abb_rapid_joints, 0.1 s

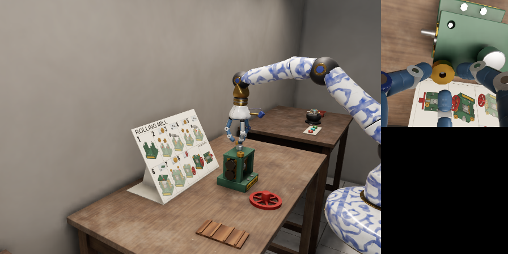R joints 21 46 18 63 -11 75 -75, 625 -101 977, -3 5 -100, 33 94 4, 33, tips 0 -25 146, 21 12 147, -21 12 146. Torso joints 521. Base. Camera 100 1064 1402, 53 -80 -28, -83 -56 1
MoveAbsJ [20.6,46.2,18.1,62.7,-10.8,74.9,-75.3], vmax, fine, tool0;
g_MoveTo 32.9;
Set_thumb [0.0,-24.9,146.2];
Set_index [20.8,12.2,146.5];
Set_middle [-20.9,12.5,146.3];
Set_torso [520.8];
Set_base [0.0,0.0,0.0];

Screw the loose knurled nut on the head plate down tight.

MoveAbsJ [23.7,46.7,24.1,63.5,-15.1,74.9,-101.8], vmax, fine, tool0;
g_MoveTo 33.0;
Set_thumb [0.0,-24.5,146.5];
Set_index [20.9,12.3,146.5];
Set_middle [-21.2,11.7,146.2];
Set_base [0.0,-0.1,0.0];
